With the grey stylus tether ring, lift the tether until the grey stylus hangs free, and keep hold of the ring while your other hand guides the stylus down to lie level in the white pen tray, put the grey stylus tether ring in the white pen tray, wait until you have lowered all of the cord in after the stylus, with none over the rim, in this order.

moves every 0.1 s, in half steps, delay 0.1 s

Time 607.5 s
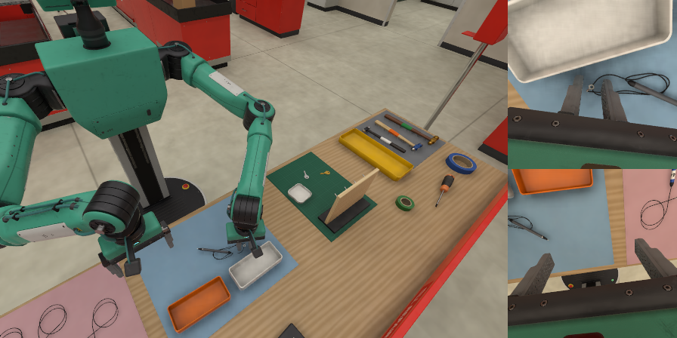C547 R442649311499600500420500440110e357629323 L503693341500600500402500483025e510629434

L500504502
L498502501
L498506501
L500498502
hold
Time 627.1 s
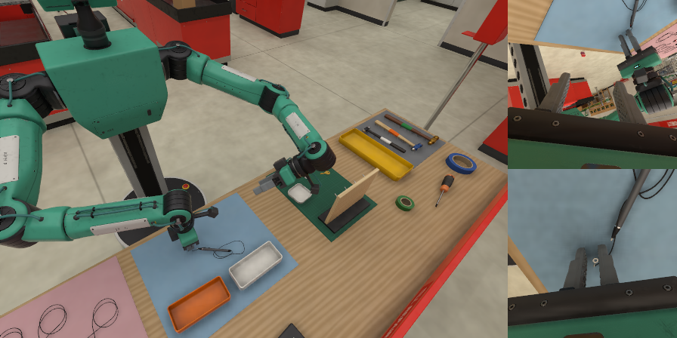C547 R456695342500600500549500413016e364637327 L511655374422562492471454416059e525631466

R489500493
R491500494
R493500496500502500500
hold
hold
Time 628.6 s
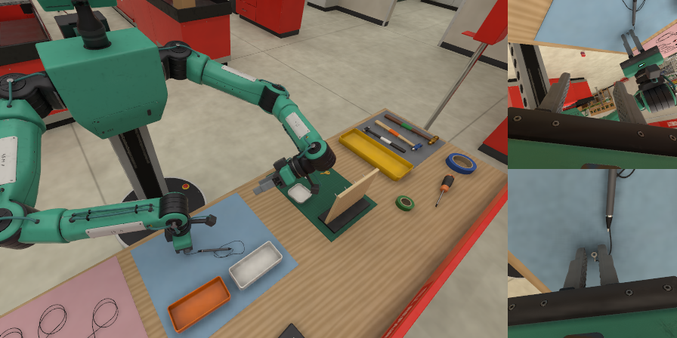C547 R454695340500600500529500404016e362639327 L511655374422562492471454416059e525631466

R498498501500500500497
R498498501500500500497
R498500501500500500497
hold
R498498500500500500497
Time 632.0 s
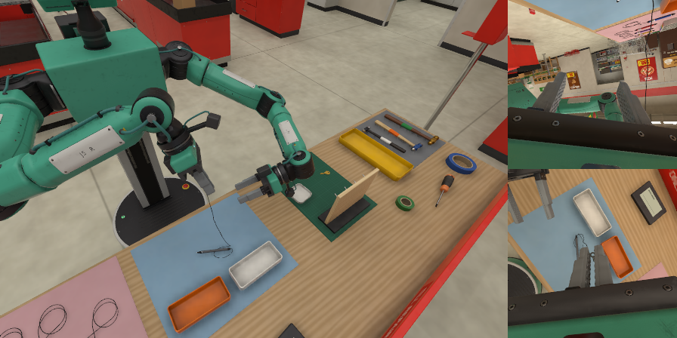C547 R481616340544588482522470407007e374603327 L494655367411534469518463409069e523643474

R513390499490500479500 L478498491505486514500
R498390500492500480500e495452505 L476498490505486514500
R486392499492500482500 L476498490505486514500
R474392498492500482500 L472498487505488514500
R466398498492500482500 L471498485503488513500
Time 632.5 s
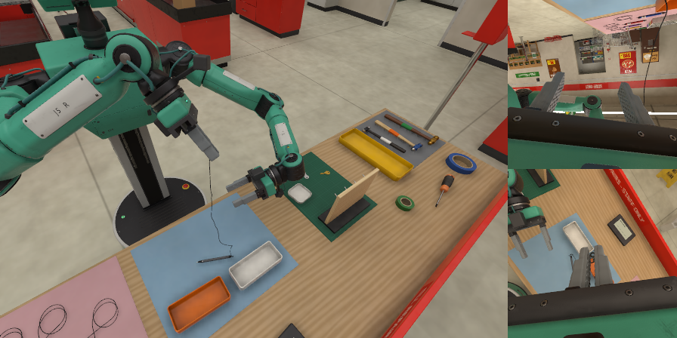C547 R484587340559577475515459410007e374590329 L489656364412524460533471410073e522647478

R460404497493500484500 L467498482505488515500
R457412498493500484500 L466498480505486514496e494512499
R455420500493500484500 L462500479505486514500
R453428497495500486500 L464498479505488514500
R469456499 L477498486502492509500
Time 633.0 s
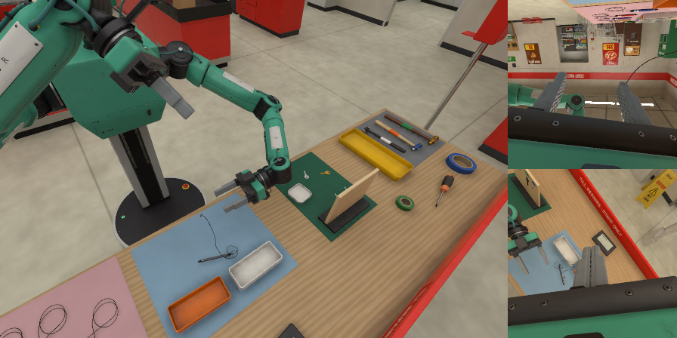C547 R474562339570565471508452413000e367582328 L481656359414515450547480414069e521651479

R488484499499500498500 L491498496
hold
hold
L498498501500500500497
hold
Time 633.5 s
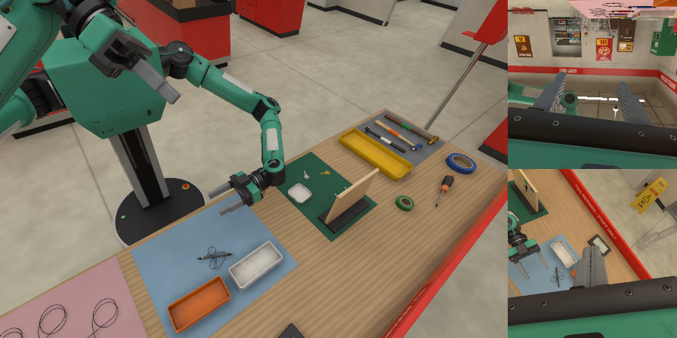C547 R471557338572562470507450413000e364580327 L478656357416512447550483415069e520653479

L498498501500500500497
R496504501502502500500 L501498502499502498497
R498514500504506501500 L505498503497504495497
R499532498506514501500 L513498505496510491497
R499548498510520500506 L521498509497514485500
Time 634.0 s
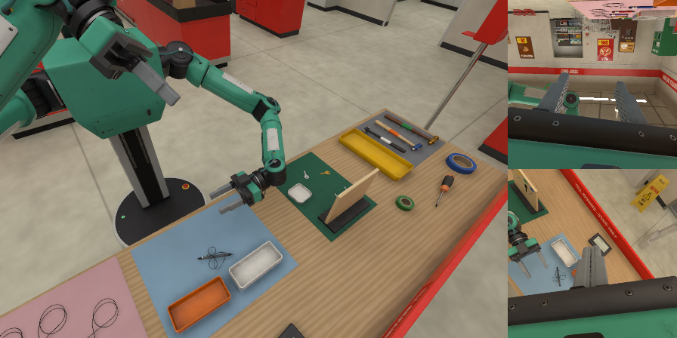C547 R471558338571563469505452413000e364581327 L479656357415512448549481415062e520653478

R497562495514526501500 L528498513494518480500
R497574493518530504500 L536498514493522478500
R497580495519532505500 L538500515493524478500
R499582496520532503505 L538498515493524476500
R499582496518532502500 L538498515491524475500
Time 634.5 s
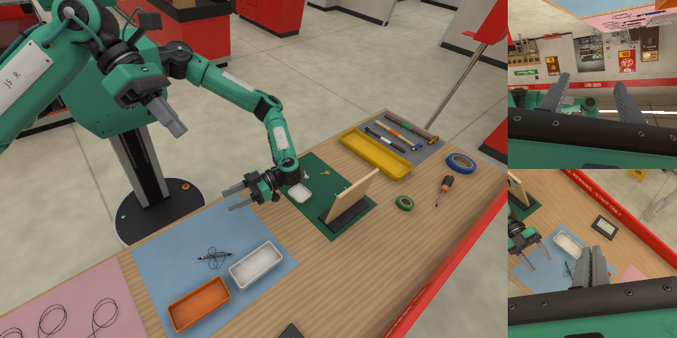C547 R471576337561570462484464408002e366588326 L488656360411525463530470409060e521647473

R497582495519532505504e513532499 L540498513491524475500
R497580497519534505500 L540498515491522475500
R497580497518534504500 L538498515491522475500
R497582497518532502500 L540500515493524476500
R497580495520532503503 L540500513493524476500
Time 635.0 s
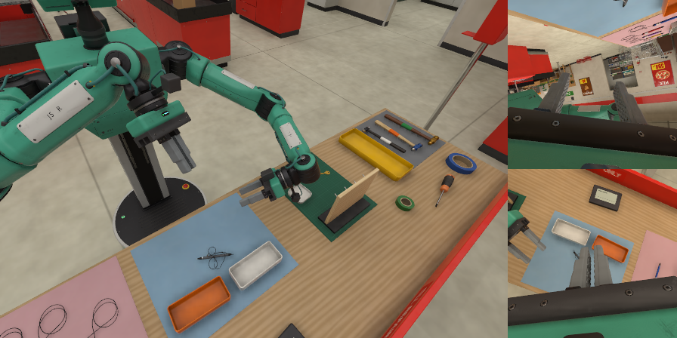C547 R471598336546578458457478412006e370597326 L499656364412543479502459409060e522639466

R497582495520532503500 L538498511493522478500
R499582498519532505500 L532498512492520480500
R498582500518532504500e514542503 L524498510495516485500
R498580500518534504500 L517498508496510489500
R496578499520534503500 L507498504497506493500
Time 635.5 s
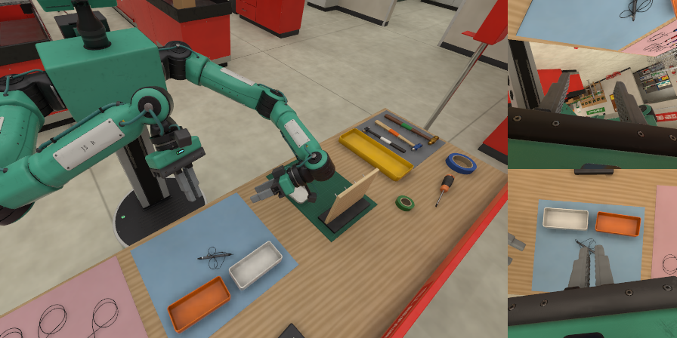C547 R472621334531587461433491426008e374609327 L509656367419557492477456413060e522632459

R498580500520532503503e505524503 L501498502499502496500
R499580498518532502500e503518503 L498498500500500498500
R497578497518532502500e507532506
R498582501519532505500e514548511
R498582500519532505500e515550514 L496498501
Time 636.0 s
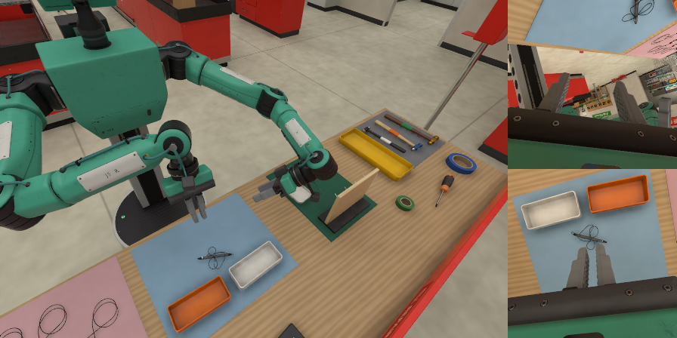C547 R472643334518593469414499449011e376617328 L510656368420560494474456414060e522631459

R500580500518532502500e511548513
R500578500518532502503
R498578500520534503500
R500578500520532503500
R500576502518532502500
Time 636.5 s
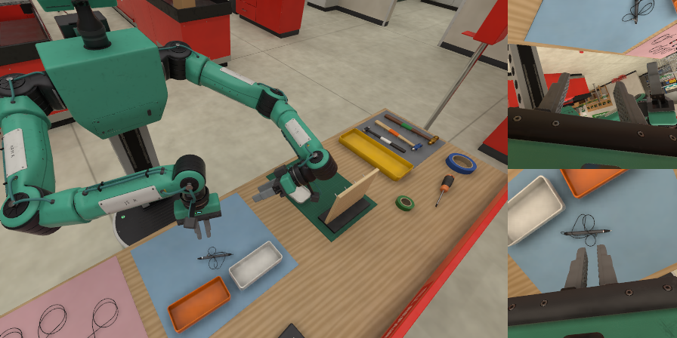C547 R472665334506598483403502478014e379630332 L510656368420560494474456414060e522631459

R499572504516532502500
R497564503516528502500
R497554503514522501500e506524512
R497538503510516502500e506516510
R498524501506512501500e506510508
